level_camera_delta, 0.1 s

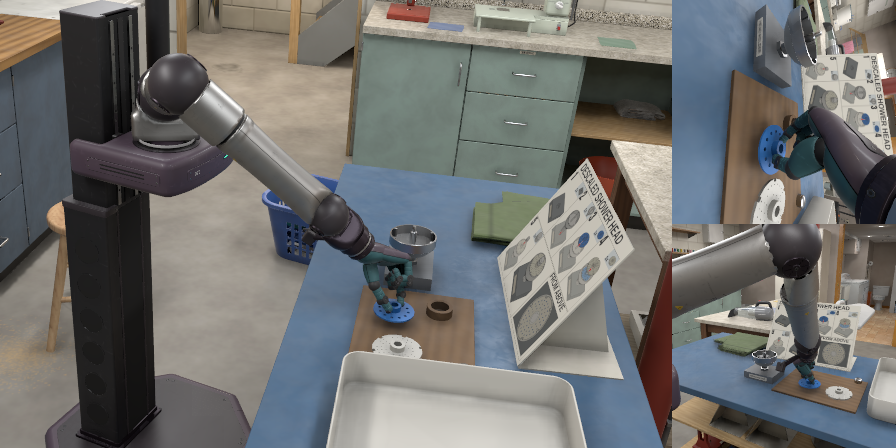R 173 825 1357, 34 88 -34, 71 0 71, 10, tips 15 29 124, 16 64 125, 6 43 68, -9 40 60, -21 40 55. Base. Camera 1701, 3 44 90, 100 -7 0

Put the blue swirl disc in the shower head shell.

R501496499500500500490t500508498i500491497m500500497r500501497l500500499 B500500500
